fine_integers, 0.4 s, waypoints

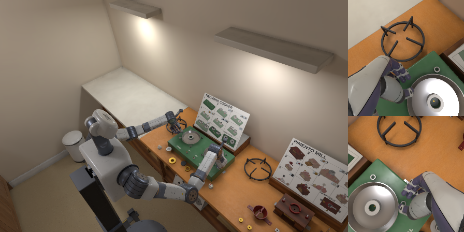R 676 -205 983, 16 61 -78, 25 -79 -56, 20, tips 15 30 124, 20 64 126, 4 64 125, -12 64 122, -28 66 109. L 694 211 976, 24 -47 -85, -19 -88 43, 19, tips 15 -30 125, 21 -64 126, 4 -64 126, -13 -64 121, -28 -67 109. Base. Camera -112 -878 2323, 43 62 -66, 76 -64 -11
67578,-20456,98258,-24783,-2528,-3044,1969,1454,2950,12447,2048,6412,12575,404,6427,12508,-1218,6400,12183,-2759,6611,10941,69382,21129,97585,26332,-1716,3898,1905,1531,-3001,12468,2110,-6379,12561,426,-6431,12583,-1290,-6388,12139,-2750,-6660,10925,0,0,0

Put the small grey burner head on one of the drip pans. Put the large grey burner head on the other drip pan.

66346,-19676,98626,-24826,-3889,-3554,1956,1482,2879,12363,2050,6406,12576,401,6411,12510,-1217,6419,12189,-2800,6590,10940,68337,20216,97543,26968,-1828,5004,1888,1532,-2965,12464,2092,-6430,12475,406,-6498,12523,-1290,-6453,12197,-2717,-6682,10932,-3,12,-2
